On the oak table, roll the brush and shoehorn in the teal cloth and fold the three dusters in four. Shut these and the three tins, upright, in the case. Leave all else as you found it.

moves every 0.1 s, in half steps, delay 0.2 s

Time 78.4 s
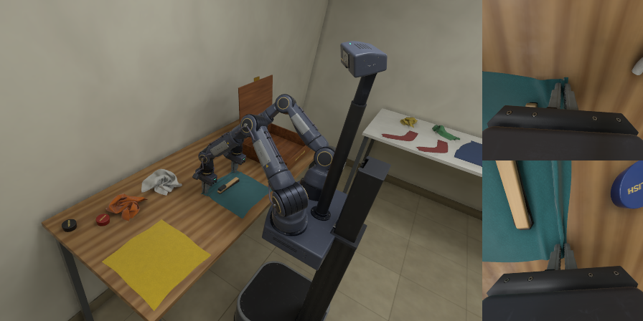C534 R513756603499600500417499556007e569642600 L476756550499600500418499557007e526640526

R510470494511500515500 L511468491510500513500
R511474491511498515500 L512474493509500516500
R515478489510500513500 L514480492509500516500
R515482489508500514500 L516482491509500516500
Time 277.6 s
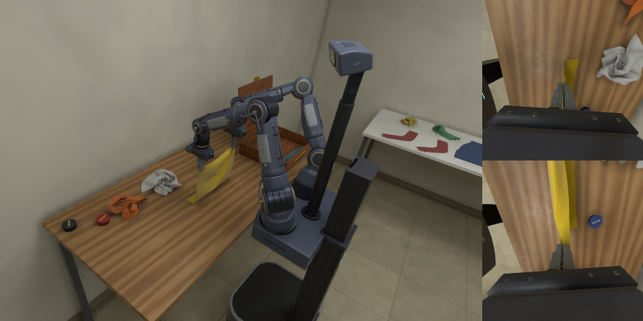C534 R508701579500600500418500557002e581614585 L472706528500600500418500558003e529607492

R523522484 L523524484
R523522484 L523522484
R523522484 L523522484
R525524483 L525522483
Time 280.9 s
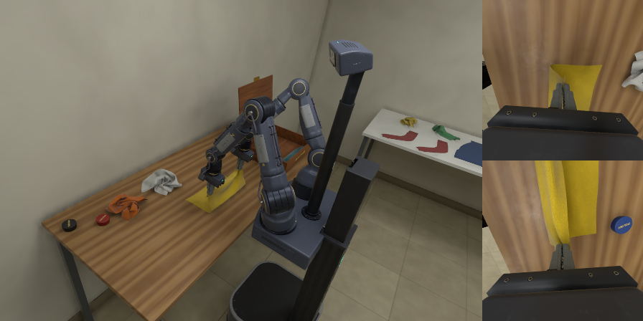C534 R517729572493600505418491557002e576616584 L484732521493600505419491557003e526609495

R473514518505500509500 L477510516505500509500
R474516520505500509500 L477512516507500508500e487514517
R473516518507500508500 L477512516506500506500e487514517
R475516517506500506500 L477512516504500507500e483514515
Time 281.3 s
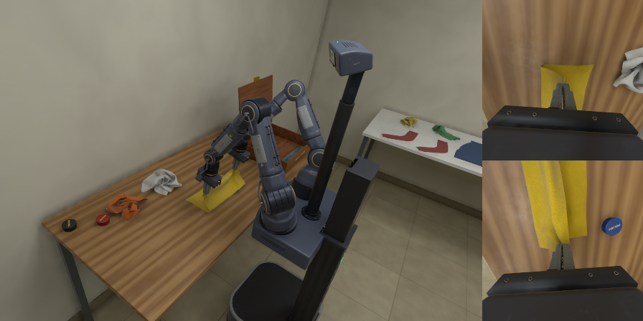C534 R511733577487599508419485556002e571618584 L478735525487599509419484557003e522612498

R477518516504500507500 L477512516505500509500
R477520516505500509500 L480516514505500509500
R477520516505500509500 L480516514505500509500
R477520516505500509500 L480516514505500509500
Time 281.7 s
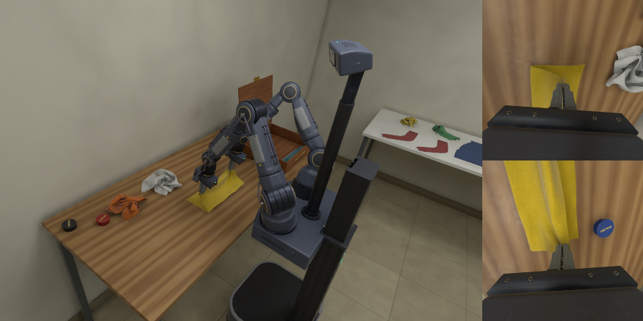C534 R505737581483598512420479556002e566621583 L473738528482598513420478556003e519615501

R477522516508500509500 L480516514508500509500
R479526515508500509500 L480518514508500509500
R482526513506500510500 L484520512507500508500
R491528508505500509500 L492524507504500507500
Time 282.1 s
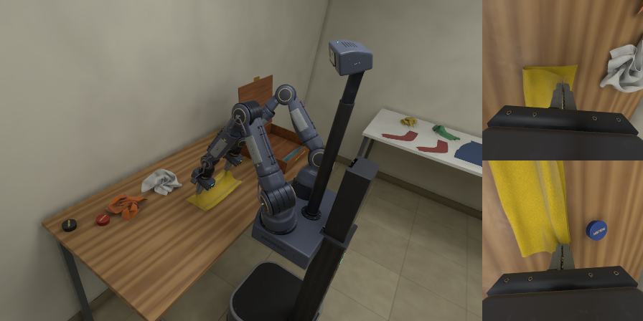C534 R500742584477596516421472555002e561624580 L468742531476596517422471555003e514618502

R498528501 L498524501503500505500
R503526498 L505524497502500503500
R507526496 L507524496
R509522495 L507522496
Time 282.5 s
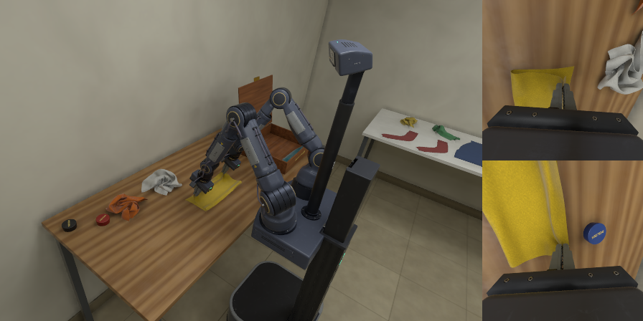C534 R498748586473594519423467554002e555627576 L467748533472594520423466554003e510622504

R509516495 L507516496
R505506497 L505506497
L503500498
hold
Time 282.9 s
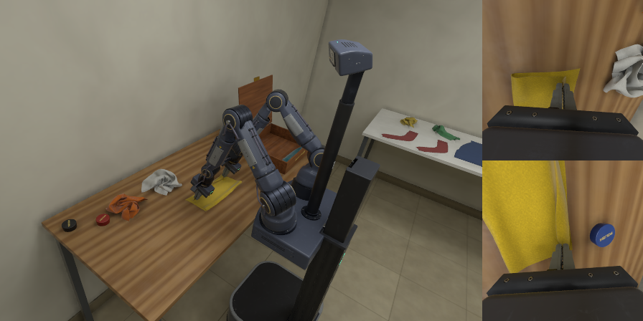C534 R499752585473594519423467554002e553628574 L468752532472594520423466554003e508624504

hold
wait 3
L503498501
hold
hold
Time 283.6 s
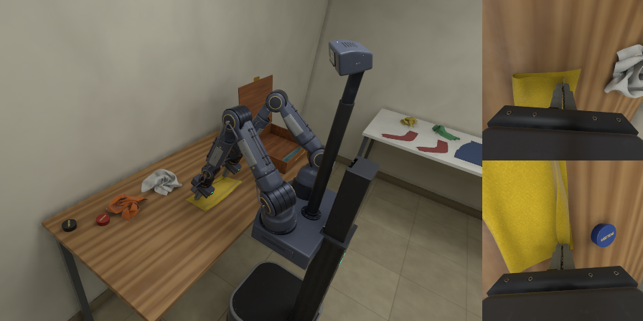C534 R499752585473594519423467554002e553628574 L468752532472594520423466554003e508624504

hold
R502498499501500502500 L498494497
R500496500502500503510 L494490494500498500510
R500496500501500502508 L495490496500498500507
R500496500500500500518 L499492498500500500517
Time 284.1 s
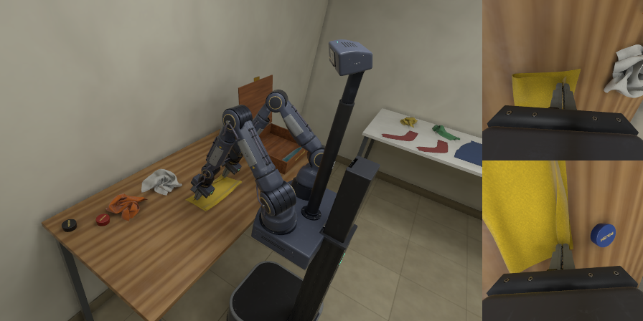C534 R499752585472594519423466554002e553628573 L467751532472594520423466554003e508624504

L500494500
R502496499500500500523 L500494500500500500524
R502496499 L500494500
R503496501501500502529 L500494500500500500527
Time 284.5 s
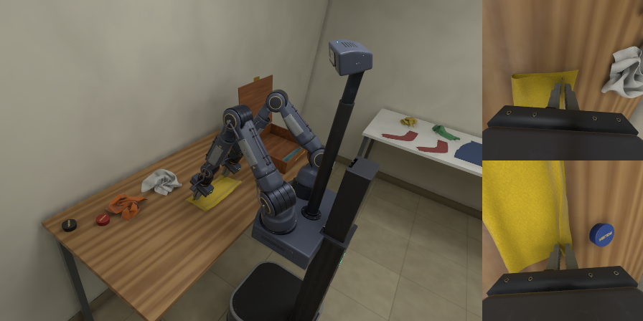C534 R499752585472594519423466554009e553628573 L467750532472594519423466553009e508623503

R501496502 L500496500
R502494499500500500510 L500496500500500500510
L500494500
R502494499500500500510 L500494500500500500510
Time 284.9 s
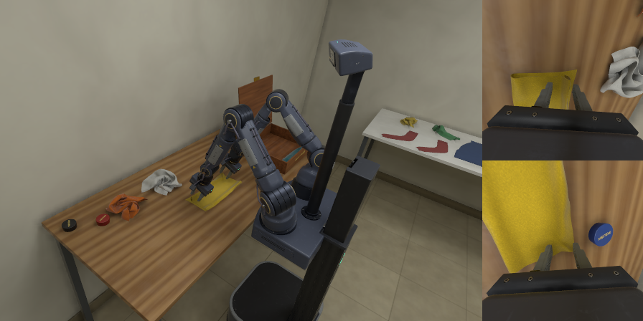C534 R499751585471594520423465554047e553627572 L466749532472594519423466553047e509622503

L500496500
R502492499500500500505 L500492500
R502478496498500497500 L497478499
R503462494496502493500 L493464495500500500496
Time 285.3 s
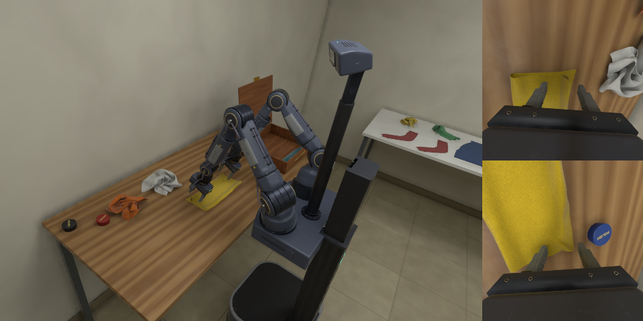C534 R499750585471594520423465554065e554627573 L466749532472594519423466553060e509622503

R503454489493510492500 L486458492
R502454480489518493500 L478460490501500502494
R503458477487522494500 L475462489
R501456478489522493500 L475460489500500500496
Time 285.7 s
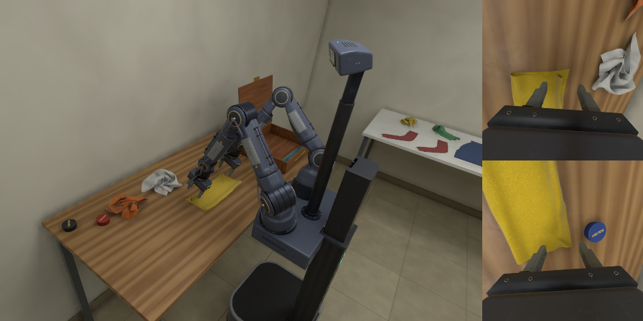C534 R499742584477596517424471559065e559624579 L463741531472594519423466553056e512618500

R501456478489522493500 L475458489
R501458478489520493500 L477462488
R504474486493514495500 L487476494
R501490495
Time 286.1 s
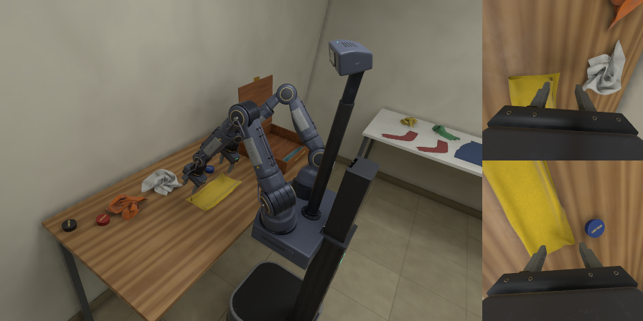C534 R499733579484598512434480572065e564622581 L458733529472594520423466553050e514615495

L502498499
hold
L503498501500500500494
L508502507498500497500e506506518
